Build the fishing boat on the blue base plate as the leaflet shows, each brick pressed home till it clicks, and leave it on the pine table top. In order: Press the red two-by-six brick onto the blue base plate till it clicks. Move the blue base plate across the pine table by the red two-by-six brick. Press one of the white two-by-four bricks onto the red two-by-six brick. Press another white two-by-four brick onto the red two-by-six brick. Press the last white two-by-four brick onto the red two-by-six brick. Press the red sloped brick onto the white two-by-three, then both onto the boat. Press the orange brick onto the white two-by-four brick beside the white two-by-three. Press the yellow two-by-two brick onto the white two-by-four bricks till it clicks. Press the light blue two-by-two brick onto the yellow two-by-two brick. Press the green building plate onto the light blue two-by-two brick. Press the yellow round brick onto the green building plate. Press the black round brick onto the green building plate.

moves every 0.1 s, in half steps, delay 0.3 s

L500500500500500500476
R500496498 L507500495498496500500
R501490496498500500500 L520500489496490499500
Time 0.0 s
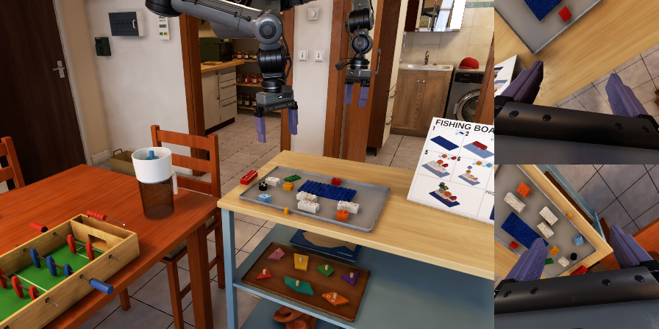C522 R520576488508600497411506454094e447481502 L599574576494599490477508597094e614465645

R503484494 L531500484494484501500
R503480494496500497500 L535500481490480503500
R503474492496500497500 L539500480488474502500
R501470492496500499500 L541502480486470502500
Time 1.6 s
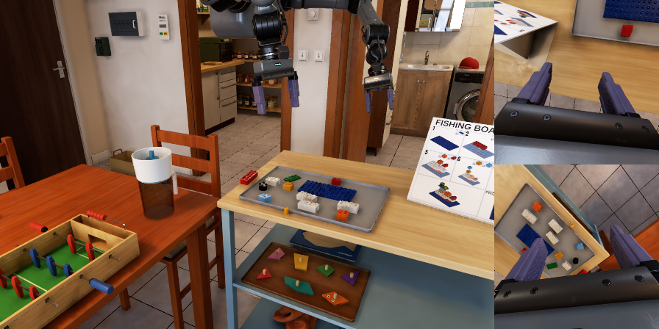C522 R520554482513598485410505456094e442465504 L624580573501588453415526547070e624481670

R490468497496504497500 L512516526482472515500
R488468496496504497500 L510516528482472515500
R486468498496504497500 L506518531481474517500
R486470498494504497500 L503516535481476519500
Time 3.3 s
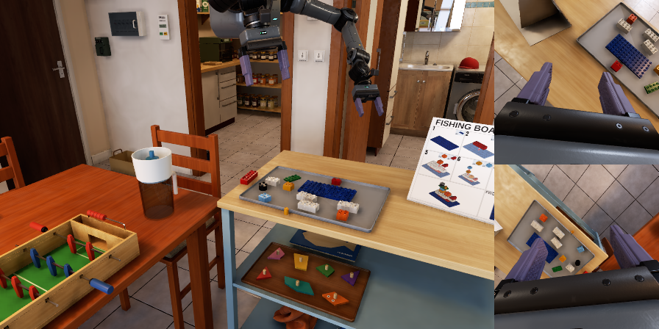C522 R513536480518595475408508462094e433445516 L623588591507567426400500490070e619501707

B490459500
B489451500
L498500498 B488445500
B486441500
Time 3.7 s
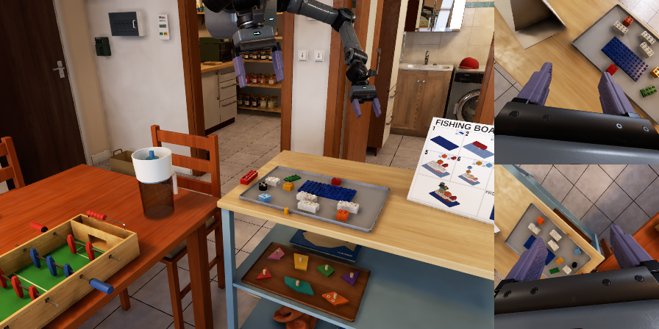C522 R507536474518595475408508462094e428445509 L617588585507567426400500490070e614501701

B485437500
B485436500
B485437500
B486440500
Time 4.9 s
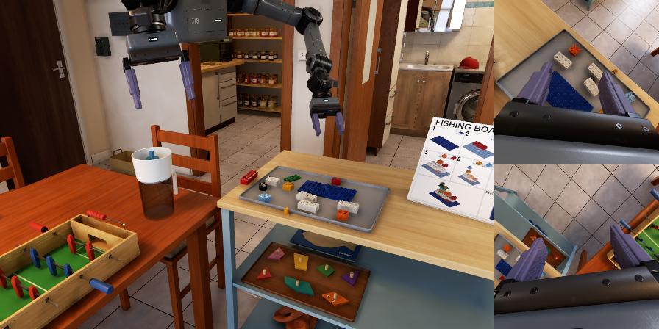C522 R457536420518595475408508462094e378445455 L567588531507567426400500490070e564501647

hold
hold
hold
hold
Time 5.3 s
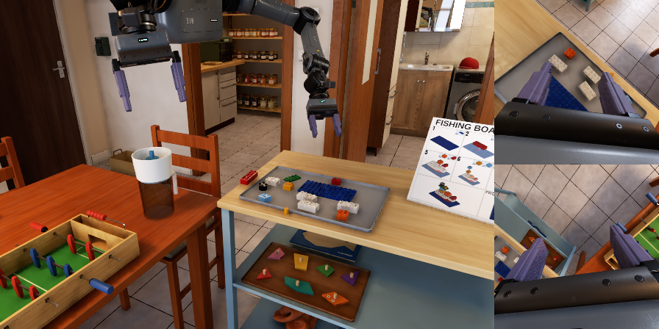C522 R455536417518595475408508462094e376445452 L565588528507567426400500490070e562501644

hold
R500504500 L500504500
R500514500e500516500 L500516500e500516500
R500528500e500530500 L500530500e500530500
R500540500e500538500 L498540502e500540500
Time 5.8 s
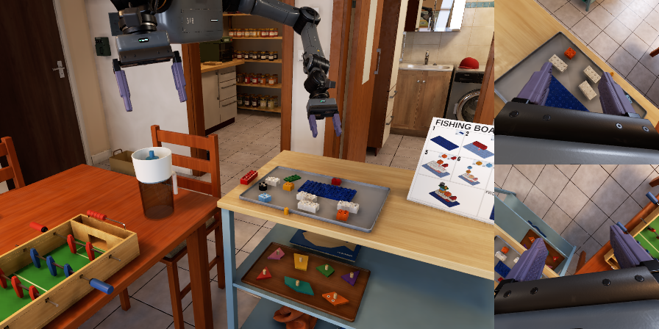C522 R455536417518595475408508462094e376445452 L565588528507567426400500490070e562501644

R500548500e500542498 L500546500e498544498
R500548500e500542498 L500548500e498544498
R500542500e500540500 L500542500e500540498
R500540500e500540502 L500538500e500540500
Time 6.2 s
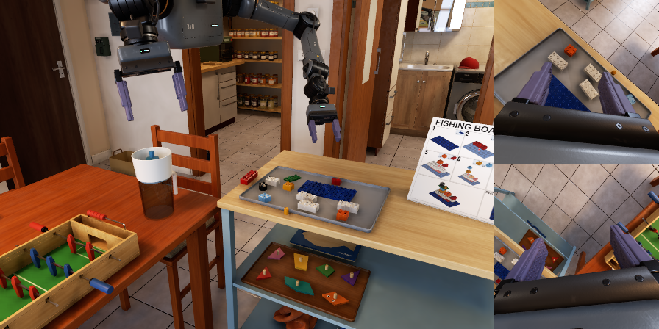C522 R455542417518595475408508462094e376451452 L565594528507567426400500490070e562506644

R500542500e500542500 L500540500e500542500
R500542500e500542500 L500542500e500542500
R500540500e500540502 L500540500e500542500
R500540500e500542502 L500540500e500542500
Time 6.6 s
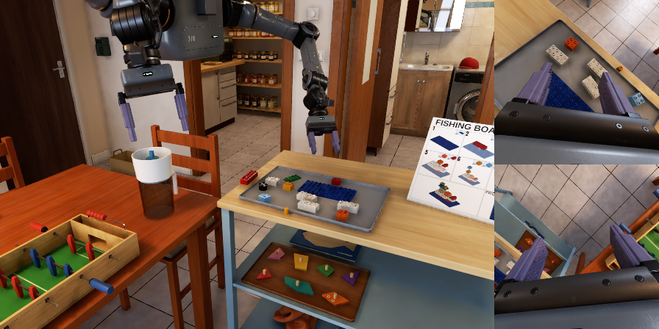C522 R455552417518595475408508462094e376460452 L565604528507567426400500490070e562516643

R500542500e498544500 L500544500e500544500
R500542500e500542500 L500542500e500542500
R500540500e500542500 L500540500e500542500
R500534500e498540502 L500534500e500538502
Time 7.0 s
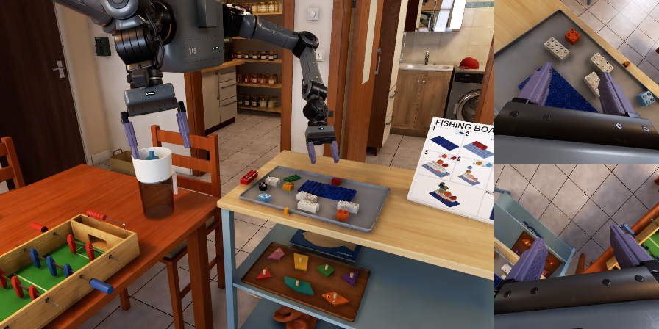C522 R455561417518595475408508462094e376469452 L565613528507567426400500490070e562525643

R500524500e497532504 L500524500e502530502
hold
hold
hold
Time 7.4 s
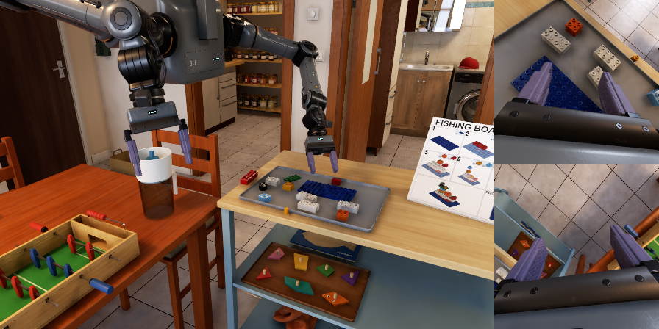C522 R455570417518595475408508462094e376479452 L565622528507567426400500490070e562535643

R500504500 L500504500
hold
L498500500500500500475
L493488505
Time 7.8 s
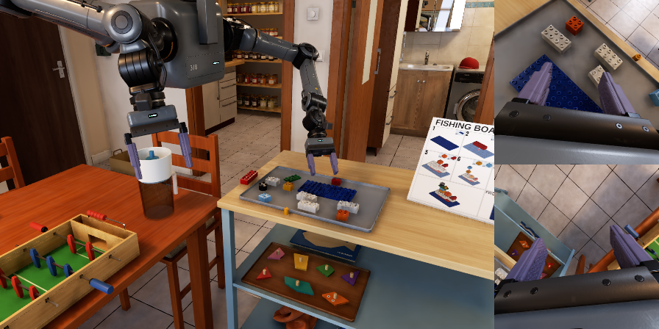C522 R455571417518595475408508462094e376481452 L565623528507567426400500490070e562536644

L484478512500502500500
L468480526500506500500
L450488537500510500500
L432500549502514500500
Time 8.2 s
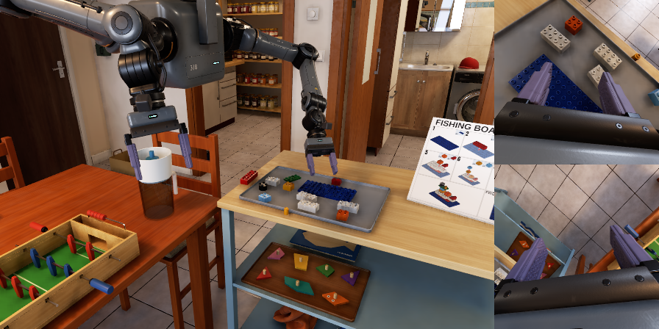C522 R455571417518595475408508462094e376481452 L564622528507567426400500490065e562536644

L423510557502518500500
L420514561502522500500
L421516559502524500500
L421520559500526500500e485498530
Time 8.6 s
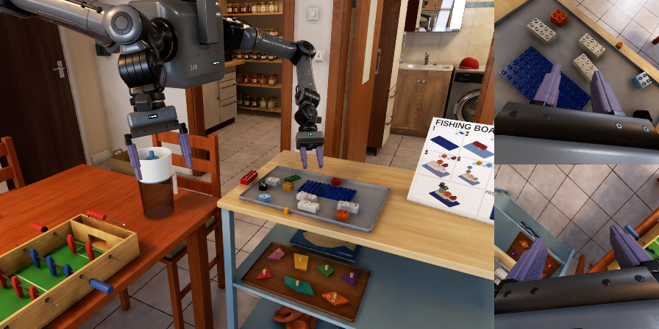C522 R455571417518595475408508462094e376481452 L554619536502567426400500498045e560534652

L421522559500526500500
L421520559502526500500
L420522561502524500500
L421522559502524500500
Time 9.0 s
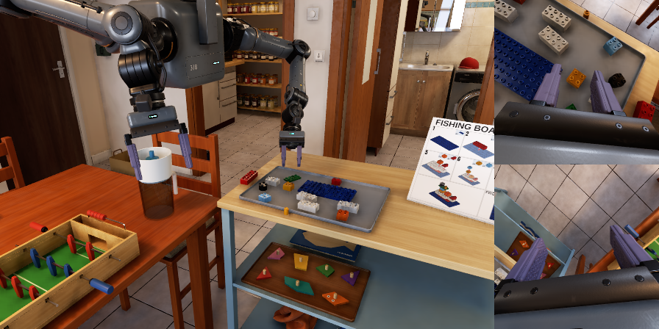C522 R455571417518595475408508462094e376481452 L536623549489568428401500515045e556533661

L421522557502522500500
L428520550502518500500
L437518541500514500500
L451516529500510500500
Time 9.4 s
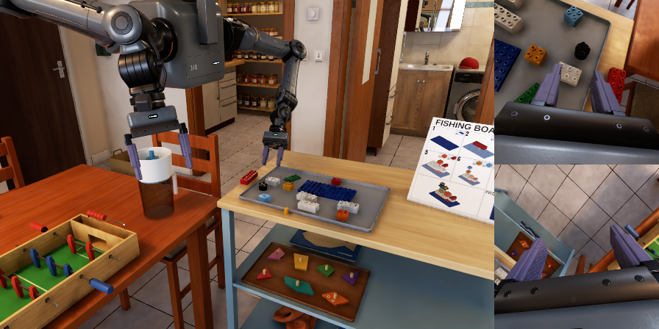C522 R455571417518595475408508462094e376481452 L518628562476569432406500534045e552534668

L465514517
L481510505500502500500
L492506499
hold
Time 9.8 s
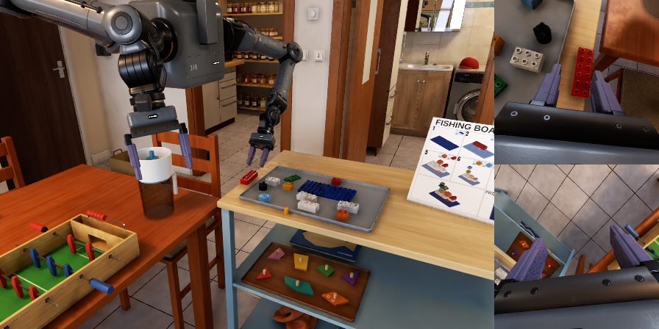C522 R455571417518595475408508462094e376481452 L504632571469569435410500544045e549536671

hold
hold
L497506493
L492514485
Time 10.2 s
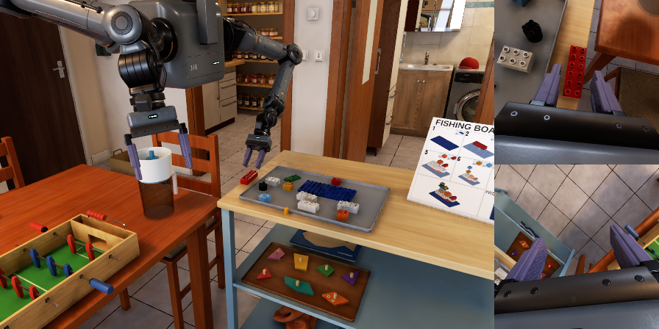C522 R455571417518595475408508462094e376481452 L501633572468569436411500545045e549538671

L489522478
L491524478502502500500
L490524482
L494524487500500500500
L495518493
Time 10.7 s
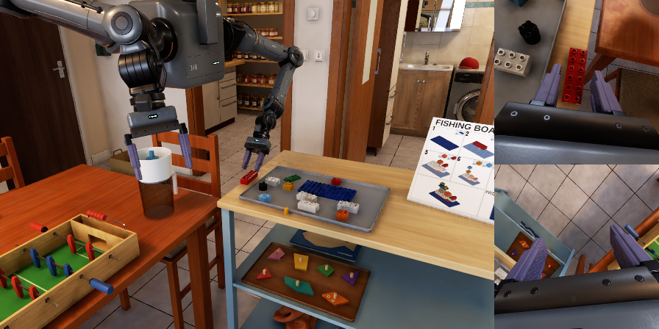C522 R455571417518595475408508462094e376481452 L500636569468569436411500545045e550541667

L499512496
hold
hold
L500500500500500500460
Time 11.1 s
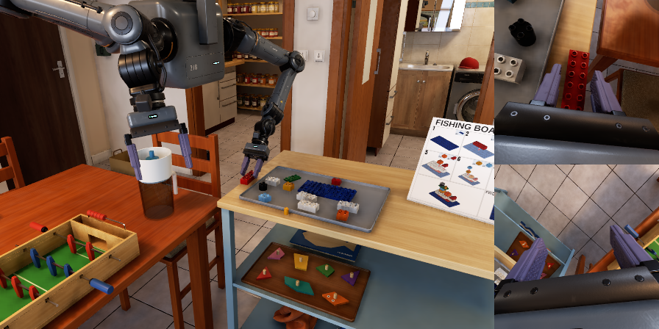C522 R455571417518595475408507462094e376481452 L498641566467570436411500546045e551545662

L500500502500500500460
L500500500500500500460
hold
hold
L500500500500500500466
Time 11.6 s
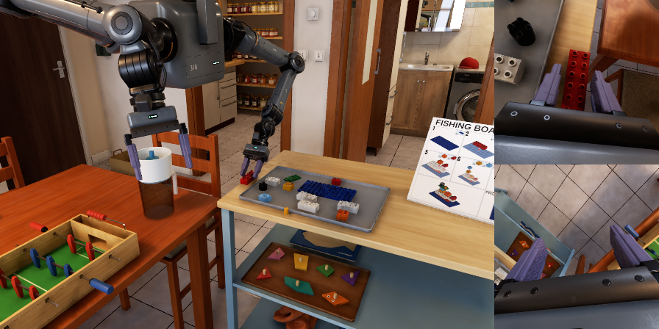C522 R455572417518595475408508462094e376481452 L498642566467570436411500545045e551546662

hold
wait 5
L504482499
L511466496500498500500
L526460488500490500500
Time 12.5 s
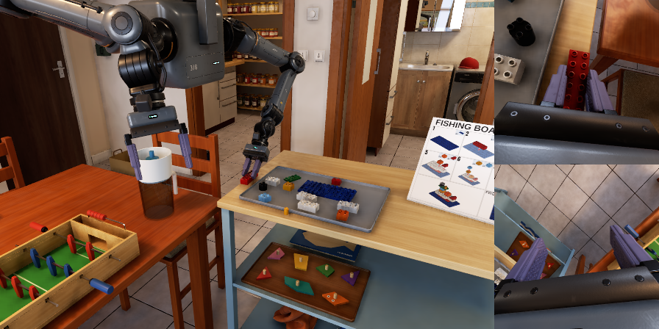C522 R455571417518595475408508462094e376481452 L498642566467570436411500545031e551546662

L543462480500482500500
L552472473500474500500
L556482474500466500500
L554490476500464500500
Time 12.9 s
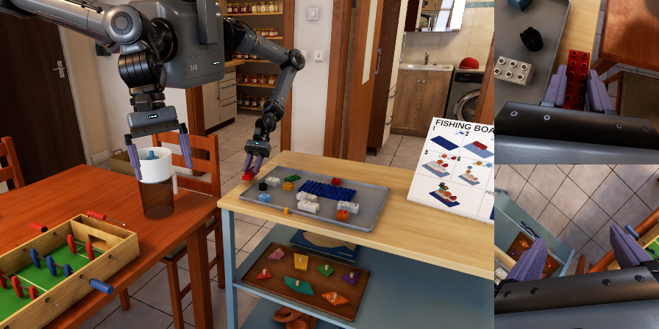C522 R455572417518595475408508462094e376481452 L501636564470570435409500542031e551542664

L550494477500464500500
L550496479500462500500
L547498481498462500500
L543498482498464500500
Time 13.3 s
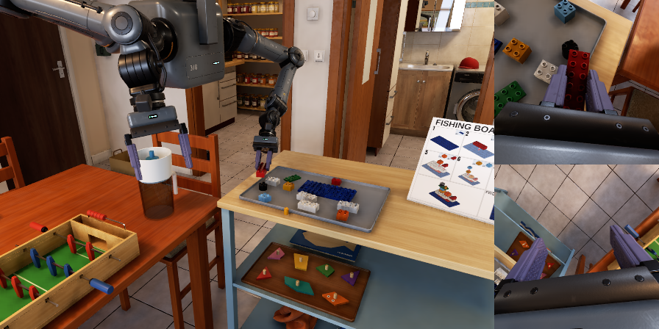C522 R455572417518595475408508462094e376481452 L513631559485570430402499520031e550541666

L543500482500464498500
L545500482500464498500
L543500484500464500500
L541500484500464500500
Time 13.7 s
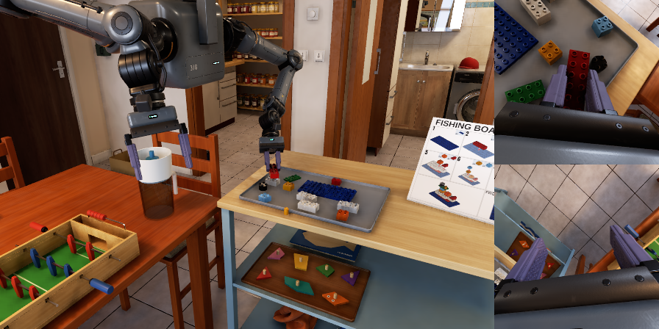C522 R455572417518595475408508462094e376481452 L524630555505569428400499492031e549545666

L543500484500464500500e502522472
L543500484500464500500
L542502486500464500500
L542502486500464500500
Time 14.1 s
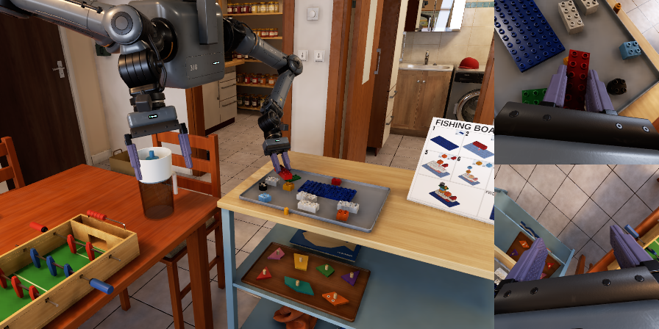C522 R455572417518595475408508462094e376481452 L533631551525570433406499465031e548550662

L547502485500464498500
L549502483500464498500
L549504481500464500500
L549506481500468500500
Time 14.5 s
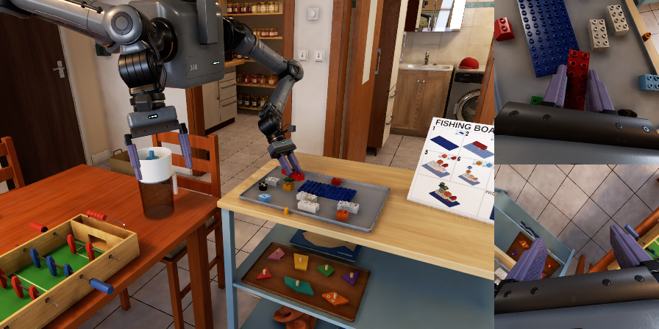C522 R455572417518595475408508462094e376481452 L543631548542570442420499440031e549555656

L547508483500472500500
L539510485500478500500
L528510490502486500500
L517508494502492500500
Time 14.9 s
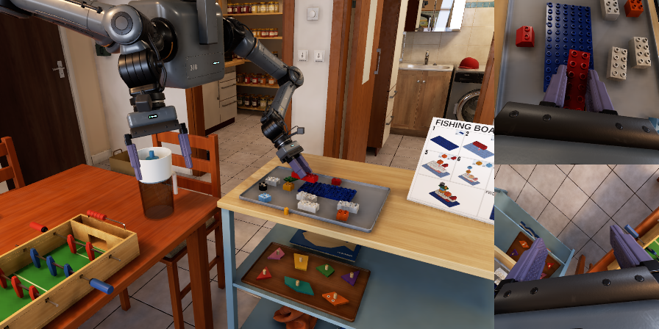C522 R455571417518595475408507462094e376481452 L554632544556570455438499421031e548561648

L508506497500496500500
hold
L500502498
hold
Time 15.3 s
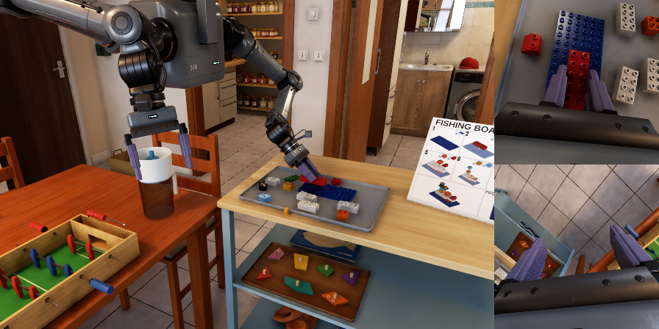C522 R455571417518595475408508462094e376481452 L561634542561570463448500414031e546564643

hold
hold
L516500488
L536500477
L545500470
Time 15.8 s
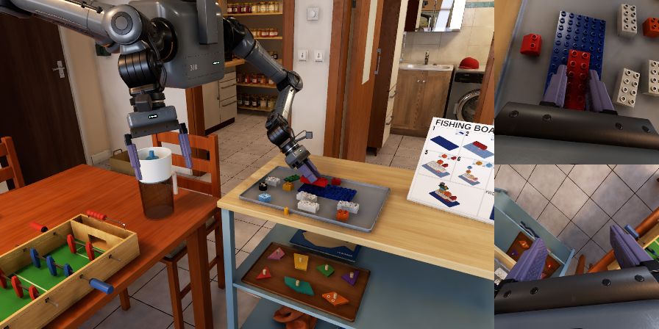C522 R455571417518595475408508462094e376481452 L561635541561570463449500414031e546565643

L542504474
L529510480
L516514490
L507510497
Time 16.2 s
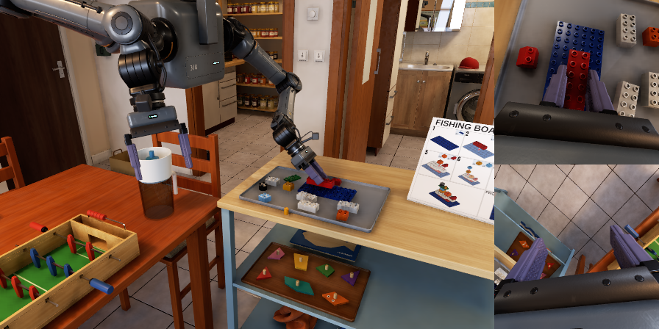C522 R455571417518595475408508462094e376481452 L568635537562570463449500414031e545566642

L502506498500500498500
L500506500
L500504500
L500504500
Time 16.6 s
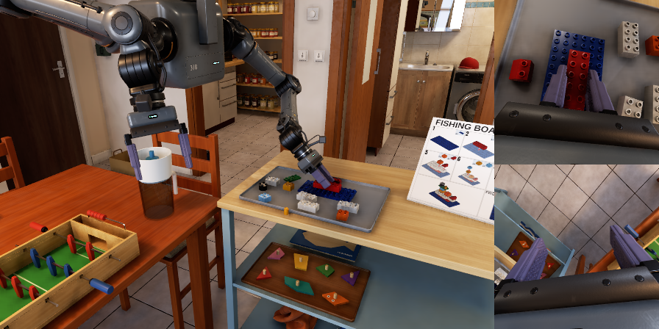C522 R455571417518595475408508462094e376481452 L572637535561570463449500414031e544568639

L500504500
hold
hold
L495516503500500502500
